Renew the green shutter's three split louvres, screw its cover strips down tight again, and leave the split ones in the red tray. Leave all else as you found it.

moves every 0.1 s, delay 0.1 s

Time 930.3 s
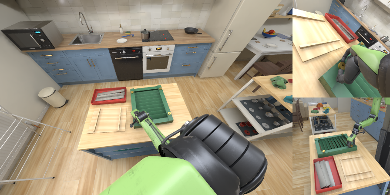C552 R478687343500600500448500585014t512527607i524568609m507544572r490541564e536632265 E465552

Rt492504499i507495499
Rt498506499i501494499
Rt503507499i496493498
Rt505507499i496493498
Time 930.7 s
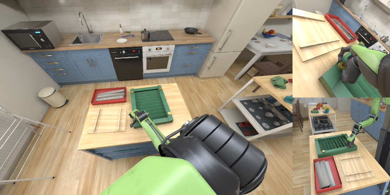C552 R478687343500600500448500585005t505533606i529560607m507544572r490541564e536632265 E465552

Rt505504500i497496499
Rt505503499i497497499
Rt506503498i496497498
Rt507502498i495497498
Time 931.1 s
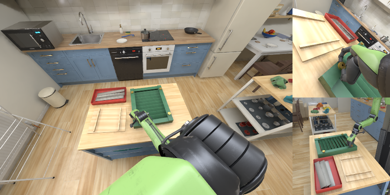C552 R478687343500600500448500585005t507533607i527561608m507544572r490541564e536632265 E465552

Rt508502498i494497498
Rt509502498i494497498
Rt508502498i494495498
Rt507503498
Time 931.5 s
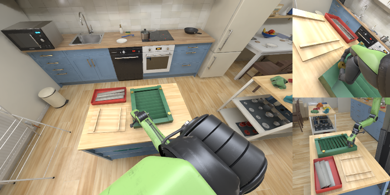C552 R478687343500600500448500585008t515532607i520565609m507544572r490541564e535632265 E465552

Ri498494498
Rt503498499i499501499
Rt502497499i499504499
Rt501497499
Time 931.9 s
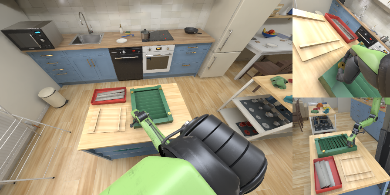C552 R478687343500600500448500585012t519528607i517566608m507544572r490541564e535632265 E465552

Rt495498500i504502500
Rt489500500i510499500
Rt486503500i513496500
Rt489504500i509495500
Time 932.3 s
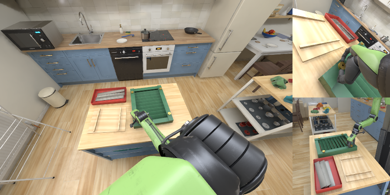C552 R478687343500600500448500585013t509528606i527567608m507544572r490541564e536632265 E465552

Rt496505500i503494500
Rt502507499i498493499
Rt505508499i496493498
Rt505505499
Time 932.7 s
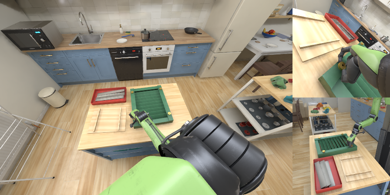C552 R478687343500600500448500585004t505534606i529560608m507544572r490541564e536632265 E465552

Rt505503499i497496499
Rt506502498i496497498
Rt507502498i495497498
Rt507502498i494498498
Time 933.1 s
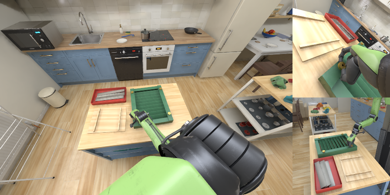C552 R478687343500600500448500585005t508533607i527562608m507544572r490541564e536632265 E465552

Rt508502498i494497498
Rt508502498i494496498
Rt508502498
hold
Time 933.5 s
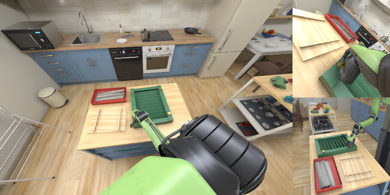C552 R478687343500600500448500585009t516531607i519565609m507544572r490541564e535632265 E465552

Rt503498499i498500499
Rt503497499i499503499
Rt502497499i499504499
Rt497498500i502503500
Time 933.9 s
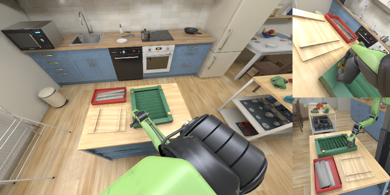C552 R478687343500600500448500585013t519528606i517567608m507544572r490541564e536632265 E465552

Rt491500500i508500500
Rt486502500i512497500
Rt487503500i511495500
Rt493504500i505494500
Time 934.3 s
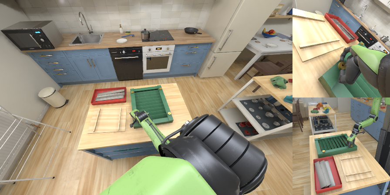C552 R478687343500600500448500585012t506529606i529566608m507544572r490541564e535632265 E465552

Rt500506499i500493499
Rt504507499i496493498
Rt506506499i496494498
hold
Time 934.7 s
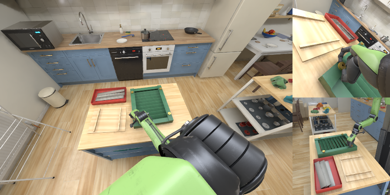C552 R478687343500600500448500585004t506534606i528560607m507544572r490541564e536632265 E465552

Rt505503499i496497499
Rt506502499
Rt507502498i495498498
Rt508502498i494497498
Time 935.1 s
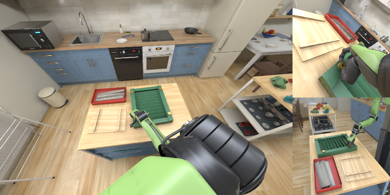C552 R478687343500600500448500585006t509533607i526562608m507544572r490541564e536632265 E465552

Rt509502498i494496498
Rt508502498i495495498
Rt507503498
Rt504498499i498499499
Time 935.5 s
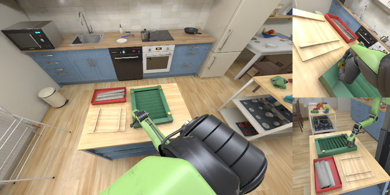C552 R478687343500600500448500585009t516531607i518565609m507544572r490541564e535632265 E465552

Rt503498499i499502499
Rt502497499i499504499
Rt499498500i500503500
Rt494499500i506502500
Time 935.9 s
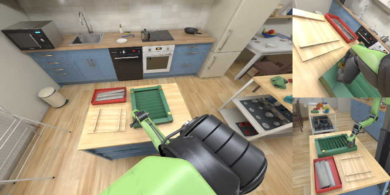C552 R478687343500600500448500585014t519527606i517568608m507544572r490541564e536632265 E465552

Rt488501500i511498500
Rt486503500i512495500
Rt491504500i508495500
Rt497505499i502494499
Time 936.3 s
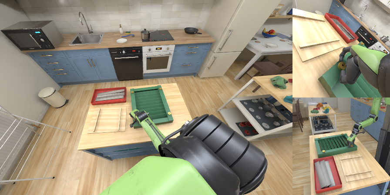C552 R478687343500600500448500585010t504530607i530564608m507544572r490541564e536632265 E465552

Rt503507499i497493499
Rt505507499i496493498
Ri496495499
Rt505503499i497497498
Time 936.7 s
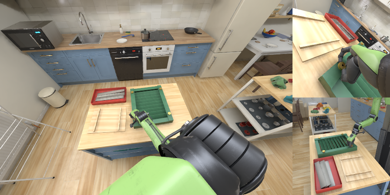C552 R478687343500600500448500585003t506534607i529560608m507544572r490541564e536632265 E465552

Rt506502498i496497498
Rt507502498i495497498
Rt508502498i494498498
Rt508502498i494497498
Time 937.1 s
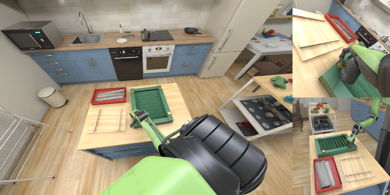C552 R478687343500600500448500585006t510533607i524563609m507544572r490541564e535632265 E465552

Rt508502498i494495498
Rt507503498i496494498
Rt506503498
Rt503498499i499500499
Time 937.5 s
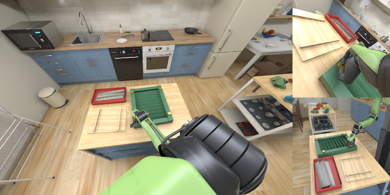C552 R478687343500600500448500585009t517530607i518564609m507544572r490541564e535632265 E465552

Rt502497499i499504499
Rt501497499
Rt496498500i503503500
Rt491500500i509499500
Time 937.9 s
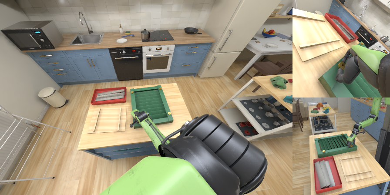C552 R478687343500600500448500585015t518527606i518568608m507544572r490541564e536632265 E465552

Rt487502500i513496500
Rt488503500i510495500
Rt494505500i504495500
Rt501507499i499494499
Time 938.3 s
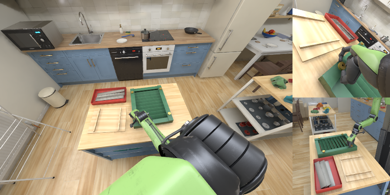C552 R478687343500600500448500585009t504530606i531564608m507544572r490541564e536632265 E465552

Rt505508499i496492498
Rt505505499
Rt505504499i497496499
Rt505503499i496497499
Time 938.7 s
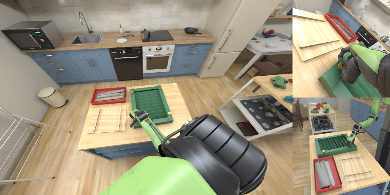C552 R478687343500600500448500585004t506533607i529560608m507544572r490541564e535632265 E465552

Rt506502498i495498498
Rt507502498i494498498
Rt508502498i494497498
Rt508502498i494496498
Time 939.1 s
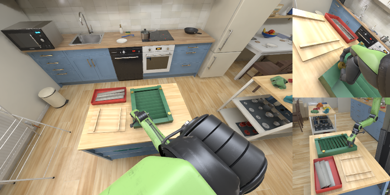C552 R478687343500600500448500585007t511533607i523564609m507544572r490541564e535632265 E465552

Rt508502498
Rt507503498i498494498
Rt504498499i499499499
Rt503497499i499502499
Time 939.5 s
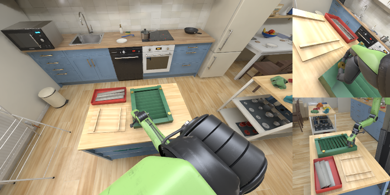C552 R478687343500600500448500585010t518530607i518565609m507544572r490541564e535632264 E465552

Rt502497499i499504499
Rt498498500i501503500
Rt492499500i506501500
Rt487501500i511498500
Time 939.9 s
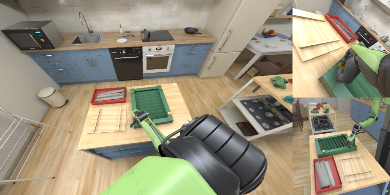C552 R478687343500600500448500585015t516527606i520568608m507544572r490541564e536632265 E465552

Rt487503500i512496500
Rt492504500i507495500
Rt498506499i501494499
Rt503508499i496492498
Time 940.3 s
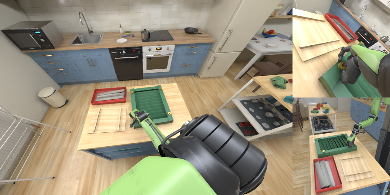C552 R478687343500600500448500585008t504531606i530563608m507544572r490541564e536632265 E465552

Rt505508499i496493498
Rt505504499i497496499
Rt505503499i496496499
Rt506502498i495497498
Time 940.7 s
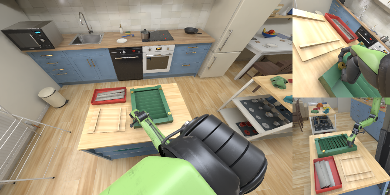C552 R478687343500600500448500585004t507533606i528560608m507544572r490541564e536632265 E465552

Rt507502499i495497498
Rt508502498i495497498
Rt509502498i495496498
Rt508502498i494495498
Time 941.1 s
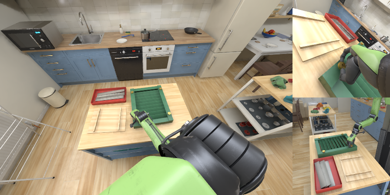C552 R478687343500600500448500585007t512532607i522564609m507544572r490541564e535632265 E465552

Rt507503498
Rt505504498i498494498
Rt503498499i499501499
Rt503497499i500504499
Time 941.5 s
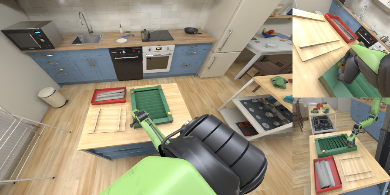C552 R478687343500600500448500585010t518529607i517565609m507544572r490541564e535632265 E465552

Rt501497499
Rt495498500i504502500
Rt489500500i510499500
Rt486503500i513496500
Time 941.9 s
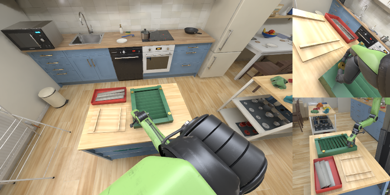C552 R478687343500600500448500585015t514527606i522568608m507544572r490541564e536632265 E465552

Rt489504500i509495500
Rt496505500i503494500
Rt502507499i498493499
Rt505508499i496493498
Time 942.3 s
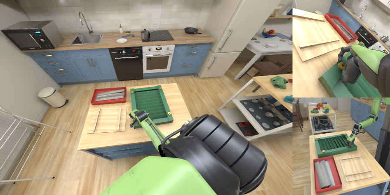C552 R478687343500600500448500585005t505532606i530561608m507544572r490541564e536632265 E465552

Rt505505499i496495498
Rt505503499
Rt506502498i496497498
Rt506502498i495497498
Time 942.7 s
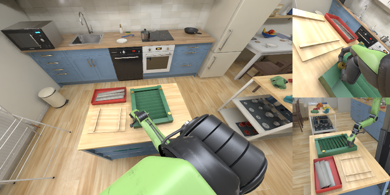C552 R478687343500600500448500585004t507533607i528560608m507544572r490541564e536632265 E465552

Rt507502498i494498498
Rt508502498i494497498
Rt508502498i494496498
Rt508502498
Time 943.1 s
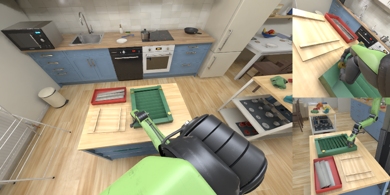C552 R478687343500600500448500585008t514532607i521565609m507544572r490541564e535632265 E465552

hold
Rt504498499i499500499
Rt503497499i499503499
Rt502497499i499504499
